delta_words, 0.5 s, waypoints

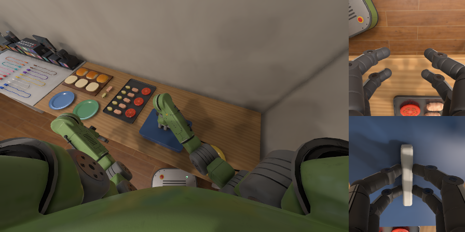R -54 695 324, -1 100 -1, -38 -1 -92, 9, tips 19 -12 146, 18 14 146, -18 13 146, -18 -12 146. L -451 694 212, 0 100 0, -92 0 40, 48, tips 19 32 147, 18 -32 147, -18 -32 147, -18 32 146. Base. Head 0 60. Camera 817, 0 87 49, 100 0 0

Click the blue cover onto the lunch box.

R up 2 tipaway 0 close 4t500499500i500501500m500501500r500499500 L up 1 near 1 tipaway 0 close 1t500499500i500500499m500500500r500500500 B500500500
